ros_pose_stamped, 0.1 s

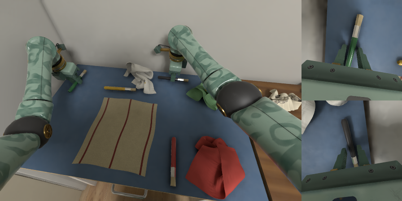R 690 -107 806, 14 -1 -99, 98 -17 14, 28. L 669 360 795, 26 -7 -96, -20 -98 1, 30. Base. Head 0 52. Camera 189 0 1259, 61 0 -79, 0 -100 0
right_pose: {position: {x: 0.6901, y: -0.1070, z: 0.8063}, orientation: {x: 0.764, y: 0.641, z: 0.049, w: 0.049}}
right_gripper: {position: 0.0284}
left_pose: {position: {x: 0.6691, y: 0.3601, z: 0.7954}, orientation: {x: 0.986, y: -0.098, z: 0.136, w: 0.021}}
left_gripper: {position: 0.0297}
base: {forward: 0.0000, left: 0.0000, turn_left: 0.000}
head: {pan: 0.002, tilt: 0.907}

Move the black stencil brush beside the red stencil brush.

right_pose: {position: {x: 0.6900, y: -0.1065, z: 0.8074}, orientation: {x: 0.764, y: 0.641, z: 0.050, w: 0.050}}
left_pose: {position: {x: 0.6688, y: 0.3601, z: 0.7982}, orientation: {x: 0.986, y: -0.098, z: 0.137, w: 0.020}}
base: {forward: -0.0001, left: -0.0001, turn_left: 0.000}
